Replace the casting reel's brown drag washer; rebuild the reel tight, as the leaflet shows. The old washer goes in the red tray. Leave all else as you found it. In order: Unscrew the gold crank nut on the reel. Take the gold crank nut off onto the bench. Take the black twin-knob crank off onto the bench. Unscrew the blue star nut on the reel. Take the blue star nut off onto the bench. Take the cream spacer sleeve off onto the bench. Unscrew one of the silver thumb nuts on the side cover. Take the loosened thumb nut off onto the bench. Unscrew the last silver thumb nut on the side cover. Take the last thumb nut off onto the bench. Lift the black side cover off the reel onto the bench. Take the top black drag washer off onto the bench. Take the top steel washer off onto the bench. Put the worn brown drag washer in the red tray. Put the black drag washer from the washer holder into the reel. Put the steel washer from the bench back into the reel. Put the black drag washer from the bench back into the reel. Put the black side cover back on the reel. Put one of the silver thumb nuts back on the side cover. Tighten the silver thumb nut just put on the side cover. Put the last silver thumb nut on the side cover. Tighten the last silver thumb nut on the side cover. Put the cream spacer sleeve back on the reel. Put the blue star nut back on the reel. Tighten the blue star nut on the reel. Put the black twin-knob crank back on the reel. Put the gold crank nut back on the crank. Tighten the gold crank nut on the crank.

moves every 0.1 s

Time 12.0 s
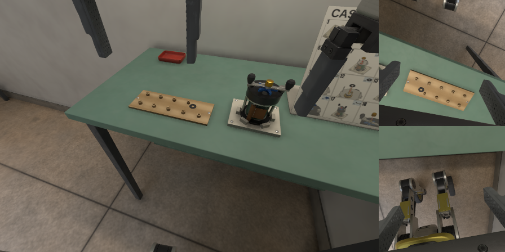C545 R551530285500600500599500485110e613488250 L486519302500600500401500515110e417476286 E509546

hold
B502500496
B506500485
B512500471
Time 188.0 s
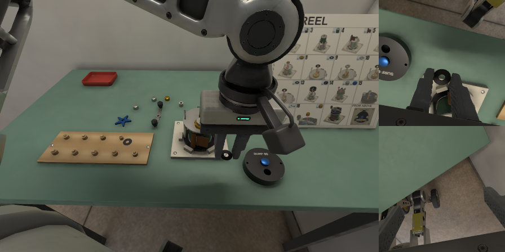C544 R616531278500600500593500463110e624504212 L519564291500600499400500502023e452487314 E522545

L506542489
L503541492e520513505
L502536496
L501528498501500500500
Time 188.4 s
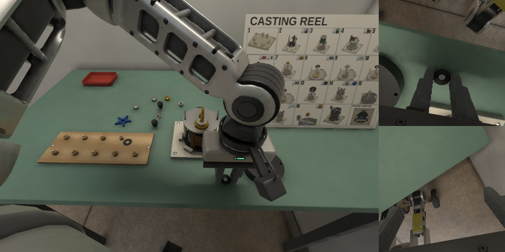C544 R617531278500600500593500463110e624504212 L520581288500600499400500502023e461494316 E522545

L500518500
L500510500
hold
L500501500500500500510
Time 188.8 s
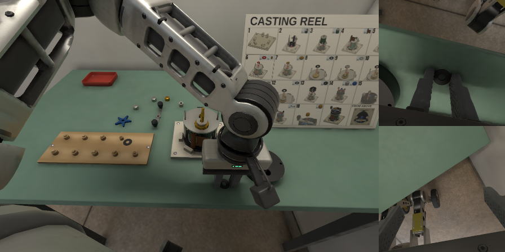C544 R617531278500600500593500463110e624504212 L520584288500600500400500502023e463496317 E522545

L500501500500500500508
hold
hold
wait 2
L500490501
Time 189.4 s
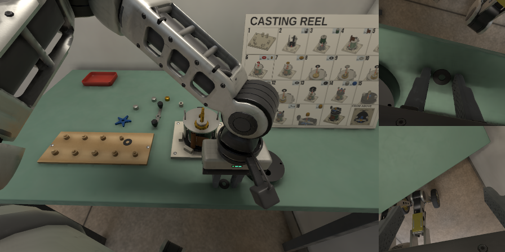C544 R617531278500600500593500463110e624504212 L520584288500600500400500502031e463496317 E522545

L499478501
L498465504
L496456508
L493452515e472482492
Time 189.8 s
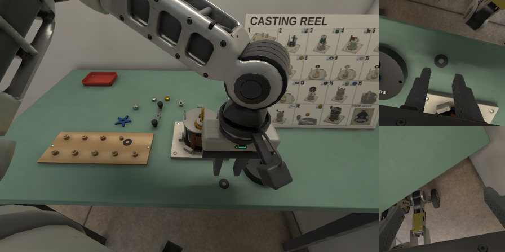C544 R617531278500600500593500463110e624504212 L519570290500600500400500502031e456491315 E522545

L489453522e470485492
L486457528e468492495
L483463533e470497496
L482473536e474501497
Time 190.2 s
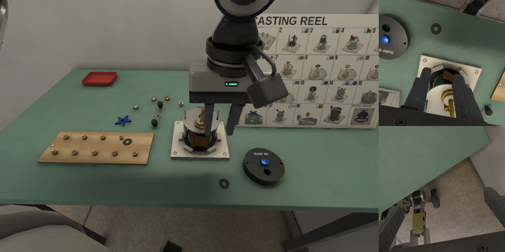C544 R617531278500600500593500463110e624504212 L513551302500600500400500502031e442486312 E522545

L483483534
L488495526
L493503516
L497505507
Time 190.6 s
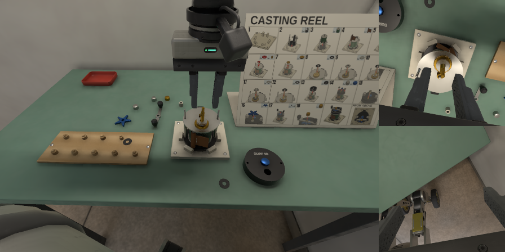C544 R617531278500600500593500463110e624504212 L508547313500600500400500502031e436488313 E522545

hold
hold
hold
L500509500
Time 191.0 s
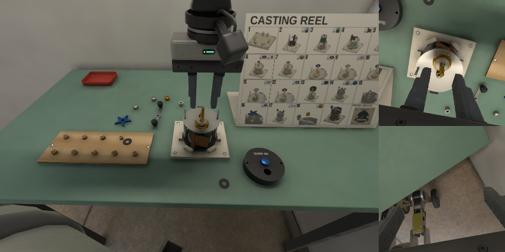C544 R617531278500600500593500463110e624504212 L508548314500600500400500502031e436489313 E522545

L500519500
L500523500
L500521500
L500515499
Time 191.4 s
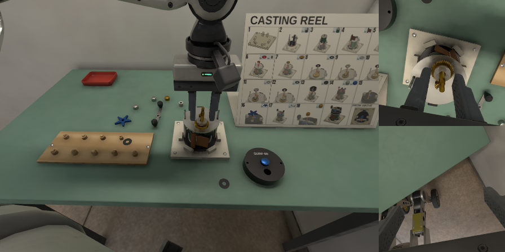C544 R617531278500600500593500463110e624504212 L507557314500600500400500502031e436492315 E522545

L500508500
hold
hold
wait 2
L500500500501499500500
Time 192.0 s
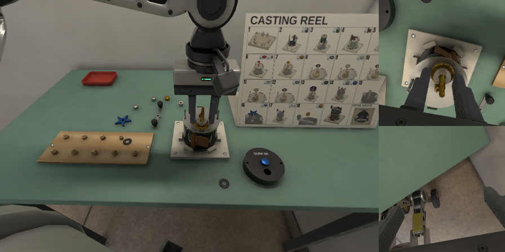C544 R617531278500600500593500463110e624504212 L507559314500600500400500501031e436493315 E522545

hold
hold
hold
L500500500499500500500
L500500499498500500500
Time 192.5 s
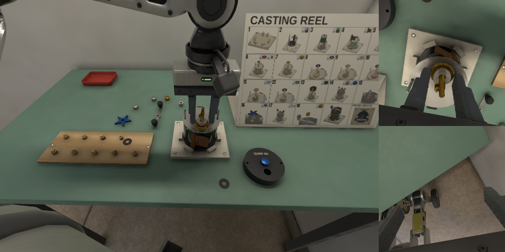C544 R617531278500600500593500463110e624504212 L507559314500600500400500501031e436493315 E522545

hold
hold
hold
L500499501502500500500
L500499501503500500500e500494497
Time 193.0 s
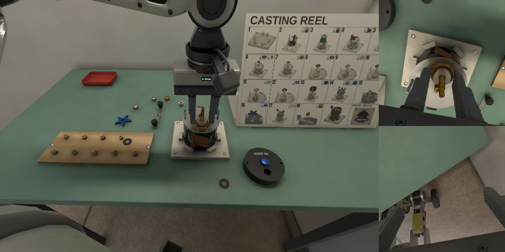C544 R617531278500600500593500463110e624504212 L507559314500600500400500501031e436493315 E522545

hold
hold
hold
L500501500498500500500
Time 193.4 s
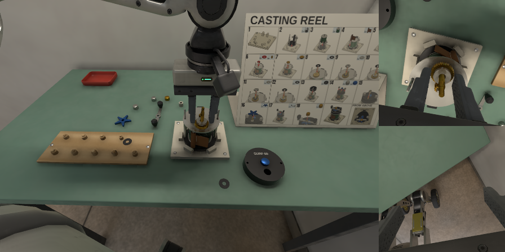C544 R617531278500600500593500463110e624504212 L507558314500600502400500501031e436492315 E522545

L500501499496500500500
hold
hold
hold
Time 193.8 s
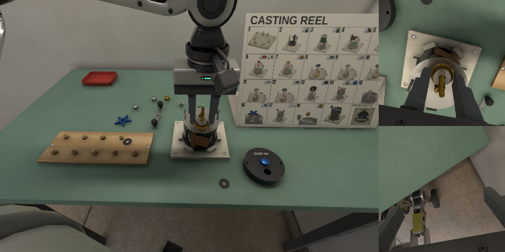C544 R617531278500600500593500463110e624504212 L507559313500600498400500501031e436493315 E522545

L500500500500500500482
hold
hold
hold
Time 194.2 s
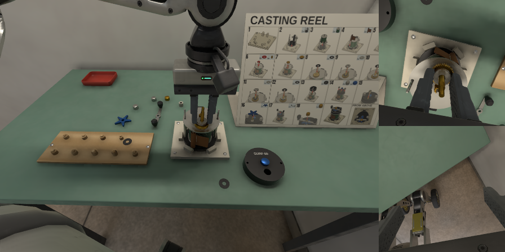C544 R617531278500600500593500463110e624504212 L507559313500600498400500501023e436493315 E522545

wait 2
L500498500
L500497500
L500496500
L500496500
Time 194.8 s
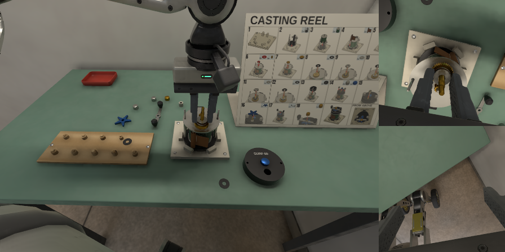C544 R617531278500600500593500463110e624504212 L507557313500600498400500501023e436492315 E522545

hold
hold
hold
L500488500
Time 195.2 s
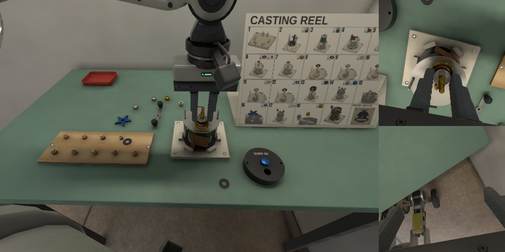C544 R617531278500600500593500463110e624504212 L507556313500600498400500501023e436492315 E522545

L499477500
L497475501
L491480503
L477487508
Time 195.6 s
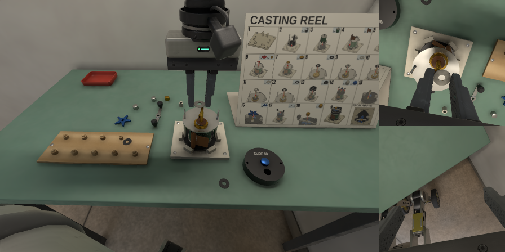C544 R616531278500600500593500463110e624504212 L504546315500600498400500501023e433489313 E522545

L463494512e465505492
L456500514e459510490
L454503515e459514488
L453506515
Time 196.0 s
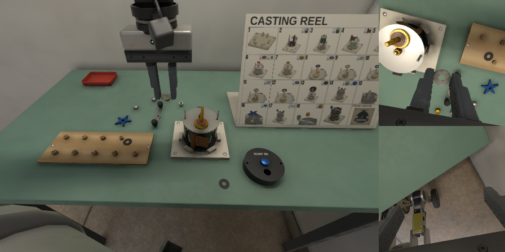C544 R617531278500600500593500463110e624504211 L485547321500600498400500501023e416494309 E522545

L453508515
L454510515
L455512515501500501500
L455513515
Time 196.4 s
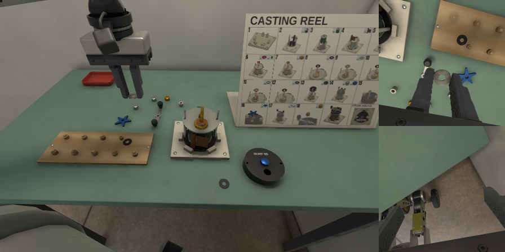C544 R617531278500600500593500463110e624504212 L465552327500600499400500501023e400505302 E522545

L455515515
L456518514
L458521514
L460525513
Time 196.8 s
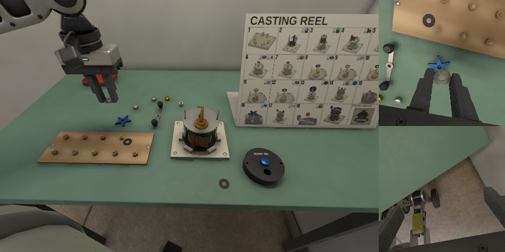C544 R617531278500600500593500463110e624504212 L446560334500600499400500501023e390516293 E522545

L462529512501500500500
L467534511
L474538509
L484537506
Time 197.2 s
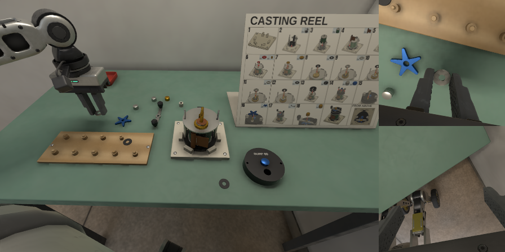C544 R617531278500600500593500463110e624504212 L433576338500600499400500501023e384524285 E522545

L492533502
L497523501
L499513500
L501505500
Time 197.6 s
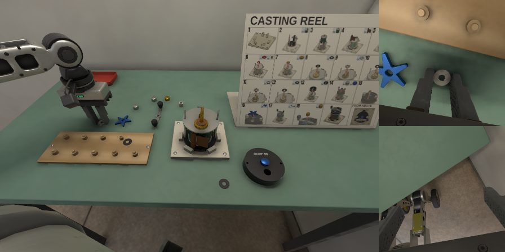C544 R617531278500600500593500463110e624504212 L431584338500600500400500501023e383525284 E522545

L501501500500500500510
L500501500500500500508
hold
hold
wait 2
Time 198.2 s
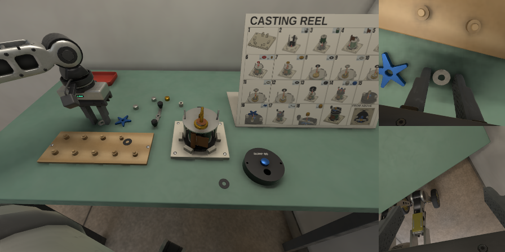C544 R616531278500600500593500463110e624504212 L431584338500600500400500501031e383525284 E522545

L501489500
L503476499
L510461497
L518453494
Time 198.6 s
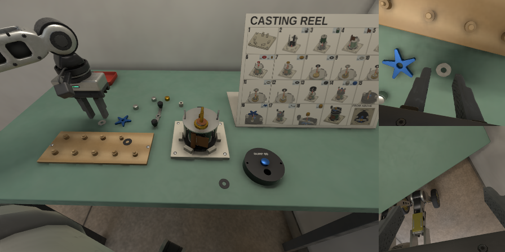C544 R617531278500600500593500463110e624504212 L433574338500600500400500501031e384524285 E522545

L529453491e510480514
L538458488
L544464486
L549472484
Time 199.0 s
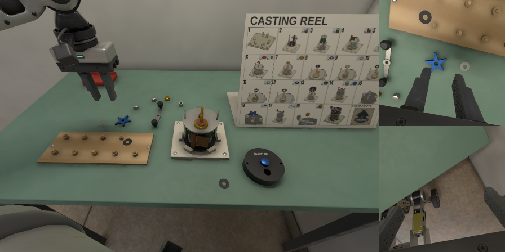C544 R616531278500600500593500463110e624504212 L449556333500600500400500501031e390514293 E522545

L552478483
L554482483
L555486483e536470522
L555489482e539470519
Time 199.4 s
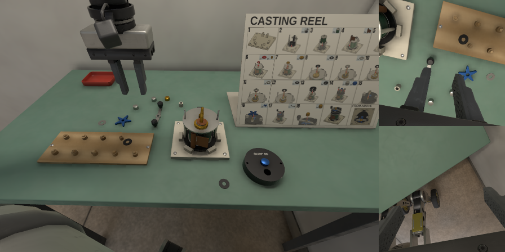C544 R617531278500600500593500463110e624504212 L472547325499600500400499501031e404502304 E522545

L556493482e544474518
L556496483e547478517
L554500483e549483515
L550503484e545487511
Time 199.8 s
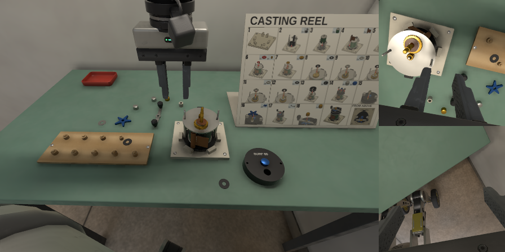C544 R616531278500600500593500463110e624504212 L496545317499600500400499501031e425491311 E522545

L537507489
L523508494
L510505498
hold
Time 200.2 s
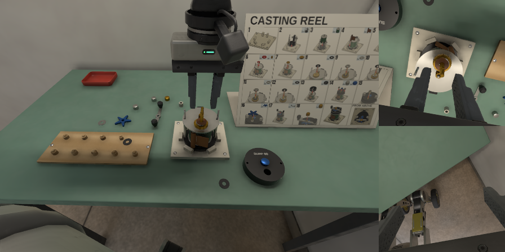C544 R617531278500600500593500463110e624504212 L508548314500600500400500501031e436490313 E522545

L500500500
hold
hold
L499510500
L499519500
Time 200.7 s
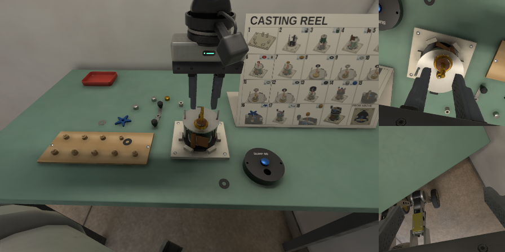C544 R617531278500600500593500463110e624504212 L507549314500600500400500501031e435490314 E522545

L499523500
L499522501
L500516500
L500508500
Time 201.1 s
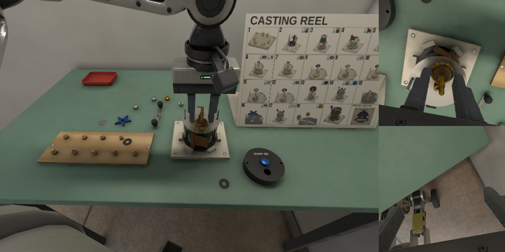C544 R617531278500600500593500463110e624504211 L507558314500600500400500501031e436494316 E522545

L500503500
hold
hold
L500500500500500500482
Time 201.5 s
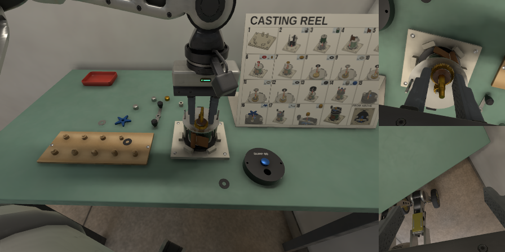C544 R617531278500600500593500463110e624504212 L507559314500600500400500501031e436494316 E522545

hold
hold
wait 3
L500499500
L500497500
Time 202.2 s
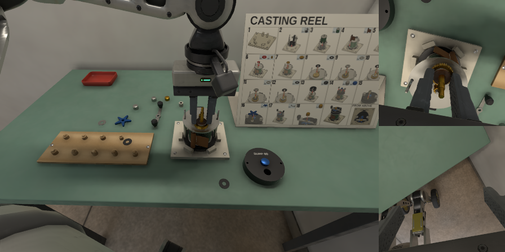C544 R617531278500600500593500463110e624504212 L507559314500600500400500501023e436494316 E522545

L500496500
L500496500
hold
hold
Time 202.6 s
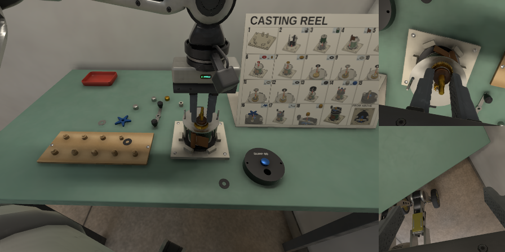C544 R617531278500600500593500463110e624504212 L507558314500600500400500501023e436494316 E522545

hold
L500488500e500492496
L500477500
L498474502
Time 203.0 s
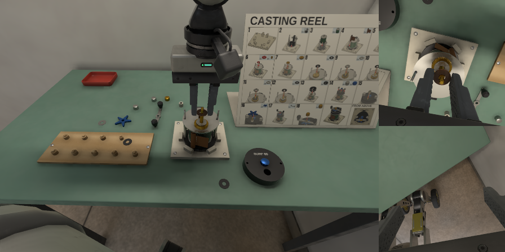C544 R616531278500600500593500463110e624504212 L507551314500600500400500501023e435491314 E522545

L493479506
L481486516
L469492526501499500500
L459497534503498500500e465510492
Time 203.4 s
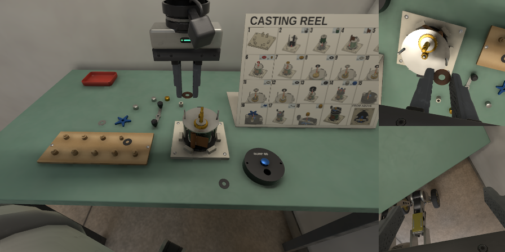C544 R617531278500600500593500463110e624504212 L497546322501600501400501500023e427492312 E522545

L454500538504498501500e464511490
L453502540503499501500e466514490
L453503540503499500500
L453504540504498500500
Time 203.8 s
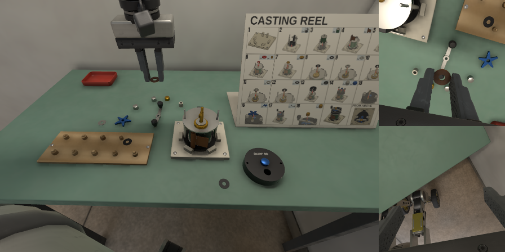C544 R617531278500600500593500463110e624504211 L476546340501600506400501498023e412498308 E522545

L453505539504498501500
L453506539504499501500e481512491
L453507540504499501500e485510492
L454507540504498501500e488509493
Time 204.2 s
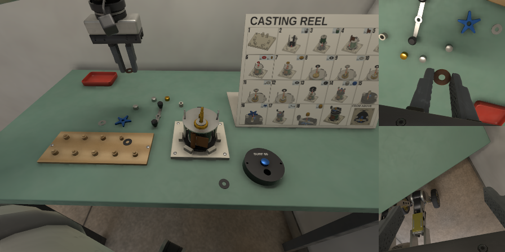C544 R617531278500600500593500463110e624504212 L456549357500599511400500496023e403504304 E522545

L454508539504498500500
L454509539504498500500
L454510540504498501500
L455512540504499501500
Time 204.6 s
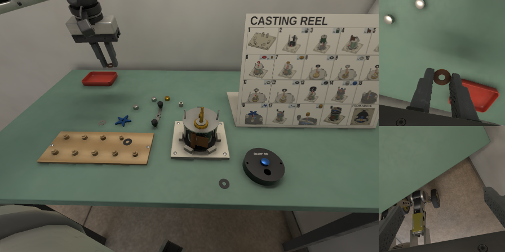C544 R617531278500600500593500463110e624504212 L435553374499599516400500493023e400509303 E522545

L455513539504499501500
L455515539504498500500e509504509
L457518539504498500500e515504514
L461523536504499501500e518508515
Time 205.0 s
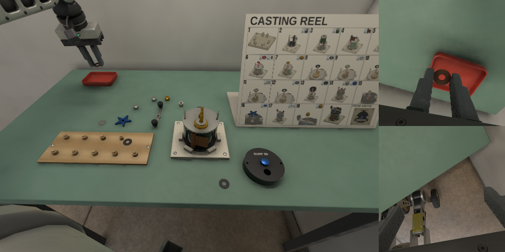C544 R617531278500600500593500463110e624504212 L415561391498598520400500490023e404511307 E522545

L467527531504499501500
L478525521504499501500
L490521512503499500500
L498512505
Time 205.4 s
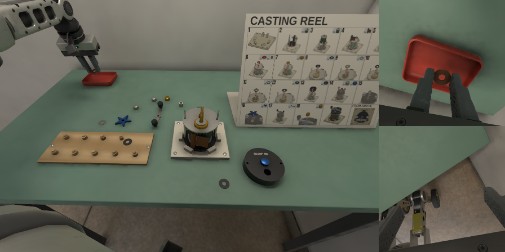C544 R617531278500600500593500463110e624504212 L406571398497597524401500489023e410517312 E522545

hold
hold
hold
L501509503
L501518505
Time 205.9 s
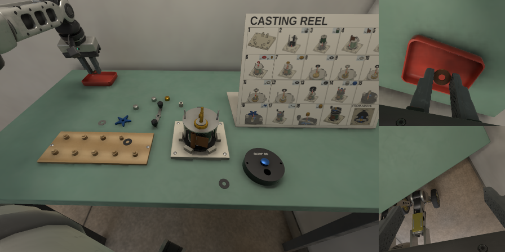C544 R617531278500600500593500463110e624504212 L407573399498597525401500489023e411518313 E522545

L501522504
L501521501
L501516500
L500510500
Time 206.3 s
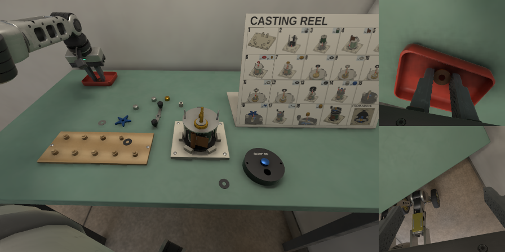C544 R617531278500600500593500463110e624504212 L407581399497597524401500489023e412522314 E522545

L500504500500501500500
L500501500500501500510
L500500500500500500508
hold
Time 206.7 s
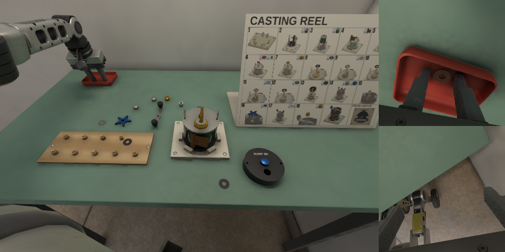C544 R616531278500600500593500463110e624504212 L407582400498597525401500490032e412523314 E522545

hold
hold
hold
L501489499
L502477496
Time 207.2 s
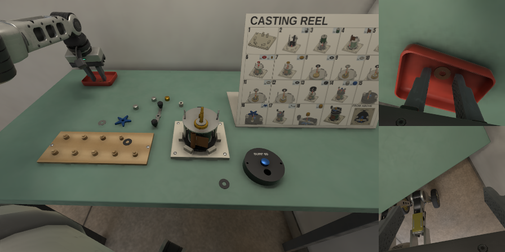C544 R617531278500600500593500463110e624504211 L407579399498597525401500490031e412522314 E522545

L507465489499497500500
L512458480497494500500e485476486
L518459470496493500500
L522465462496492499500
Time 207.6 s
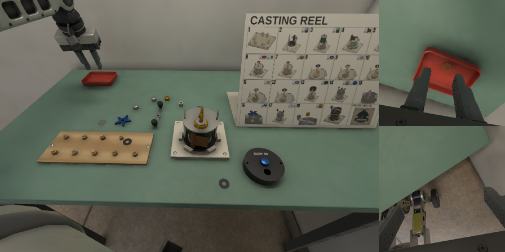C544 R617531278500600500593500463110e624504212 L413562389496598521402500481031e404513308 E522545

L525473457496492499500
L528479454496492499500
L529484453496492499500
L530488452496493498500
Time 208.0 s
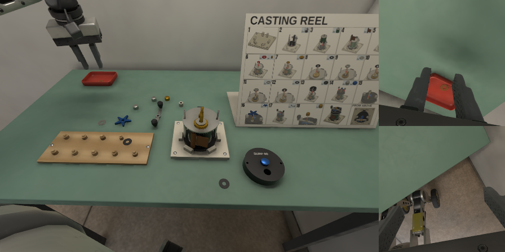C544 R617531278500600500593500463110e624504212 L425553369495599516405500470031e395512299 E522545

L531493450496493498500e488501486
L531497450495492498500
L531502450495492498500
L531506450496492498500
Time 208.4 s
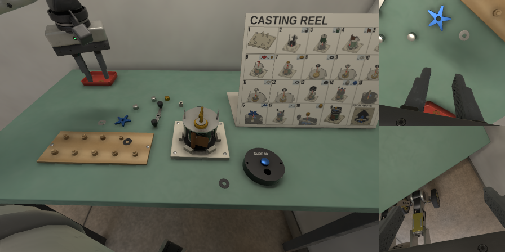C544 R617531278500600500593500463110e624504212 L439552347496599510409500459031e391513294 E522545

L531510450496492498500
L530515451495493498500
L529522454495493498500
L527528457496492497500
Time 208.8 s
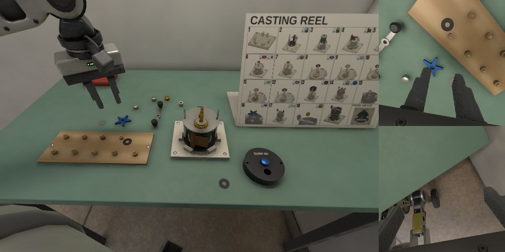C544 R617531278500600500593500463110e624504212 L451560327497600505414500449031e389515292 E522545

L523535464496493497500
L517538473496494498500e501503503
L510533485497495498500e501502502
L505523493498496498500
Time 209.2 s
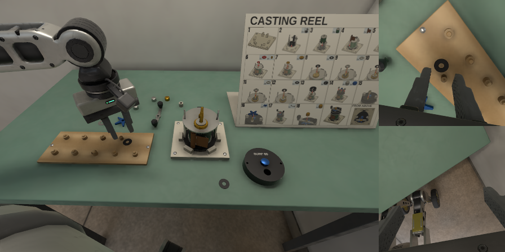C544 R616531278500600500593500463110e624504212 L457574317499600500419500441031e390517293 E522545

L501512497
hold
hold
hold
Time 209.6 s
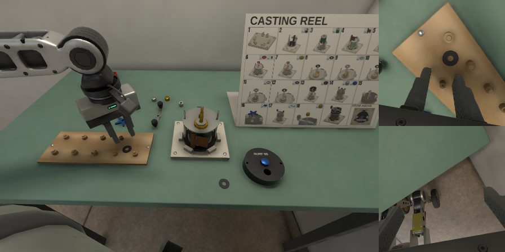C544 R617531278500600500593500463110e624504212 L458576316500600500420500441031e389518293 E522545

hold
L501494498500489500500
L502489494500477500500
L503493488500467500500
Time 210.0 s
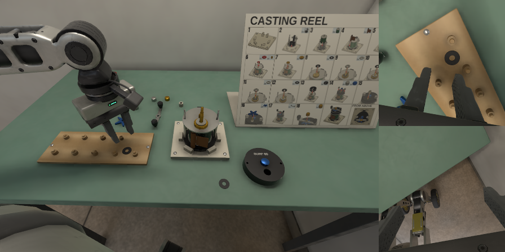C544 R617531278500600500593500463110e624504212 L458573315500600500435500424031e389517293 E522545

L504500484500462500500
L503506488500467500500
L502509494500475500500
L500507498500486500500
